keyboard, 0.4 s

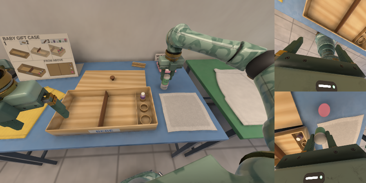R 161 350 419, 0 100 0, 100 0 7, 37. L -275 263 129, 0 100 1, 95 0 30, 110. Base. Head -18 48. Camera 495, 0 74 67, 100 0 0

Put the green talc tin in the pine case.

R> a64 r1 s57 x5
